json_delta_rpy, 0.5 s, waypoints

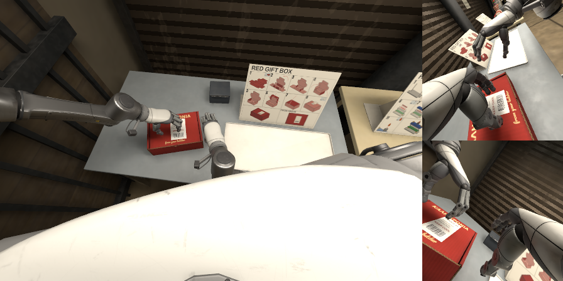R 451 -81 174, 53 -2 -85, 85 -4 53, 89, tips 10 -2 134, 25 104 135, 6 104 135, -12 104 132. L 497 84 155, -4 -3 -100, -10 99 -2, 61, tips 12 -13 134, 25 -89 135, 7 -90 135, -12 -89 131. Base. Head -14 65. Camera 113 -16 807, 41 -10 -91, -24 -97 0

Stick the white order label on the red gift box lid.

{"right": {"position": {"x": 0.5, "y": 1.9, "z": -0.1}, "rotation": {"roll": -0.1, "pitch": 0.0, "yaw": 0.0}, "thumb": {"thumb_x": 0.5, "thumb_y": 0.1, "thumb_z": -0.8}, "index": {"index_x": 0.0, "index_y": 0.2, "index_z": 0.0}, "middle": {"middle_x": 0.0, "middle_y": 0.2, "middle_z": 0.0}, "ring": {"ring_x": 0.1, "ring_y": 0.2, "ring_z": 0.0}}, "left": {"position": {"x": -9.8, "y": 118.9, "z": 50.1}, "rotation": {"roll": -0.1, "pitch": 0.4, "yaw": -0.1}, "grip": 0.81, "thumb": {"thumb_x": -2.0, "thumb_y": 11.5, "thumb_z": -0.1}, "index": {"index_x": 0.0, "index_y": -11.8, "index_z": -0.1}, "middle": {"middle_x": 0.0, "middle_y": -11.2, "middle_z": -0.2}, "ring": {"ring_x": 0.0, "ring_y": -12.6, "ring_z": 0.0}}, "base": {"forward": 0.1, "left": 0.0, "turn_left": 0.0}}
